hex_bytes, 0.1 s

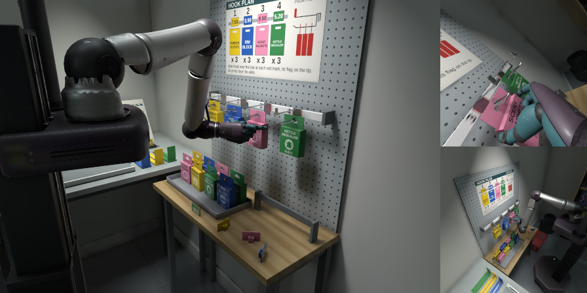R 131 261 1048, 85 3 53, 53 0 -85, 55, tips 15 -1 125, 15 94 126, 7 44 67, -10 40 59, -21 39 54. Base. Camera 606, 0 31 95, 100 0 0

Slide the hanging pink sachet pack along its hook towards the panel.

80D7F88198397FC7FE947800800800800800800800800800800800800800800800800800800
